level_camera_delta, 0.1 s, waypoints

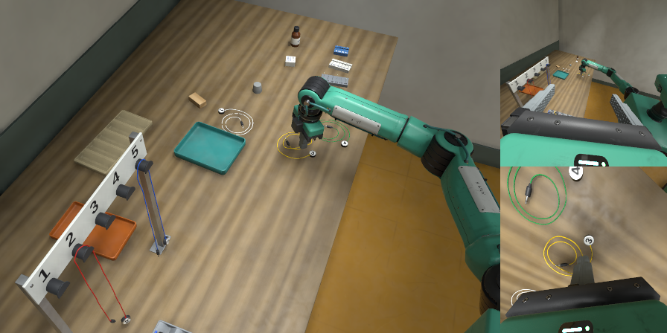R 178 1033 950, -3 100 2, 36 3 -93, 0. L -52 455 56, 22 31 92, 97 -1 -23, 110. Base. Camera 1079, 1 77 64, 100 -1 0

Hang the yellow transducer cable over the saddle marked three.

R536420509511477513500 L500500500 B500500500
